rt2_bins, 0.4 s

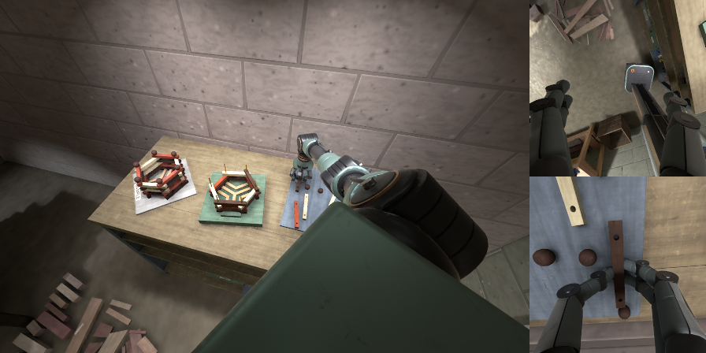R 433 -622 904, 0 0 -100, 88 47 0, 9, tips 0 -12 145, 12 14 147, -12 14 146. L 380 352 1441, 0 0 -100, 0 -100 0, 126, tips 0 75 145, 12 -74 147, -12 -74 147. Base. Head -45 50. Camera 108 -55 1682, 45 -45 -77, -71 -71 0

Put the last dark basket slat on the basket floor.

0 127 128 146 128 128 128 255 128 128 128 128 128 128 128 128 128 128 128 128 128 128 128 0 128 128 128 128 128 128 128 128 128 128 128 128 128 128
